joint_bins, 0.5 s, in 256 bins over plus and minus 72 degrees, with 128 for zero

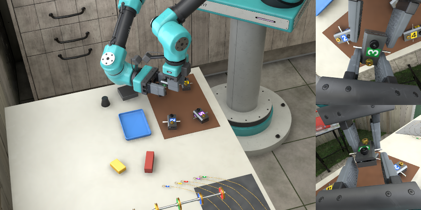R joints 2 76 44 71 82 61, 787 -18 862, -1 100 0, 100 1 -1, 47. L joints -19 66 58 -21 64 -60, 787 25 886, 0 0 -100, -100 -1 0, 30. Camera 1988 660 2051, -63 -37 -68, -47 88 -5

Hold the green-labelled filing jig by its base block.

128 128 128 128 128 128 18 128 128 128 128 128 128 42
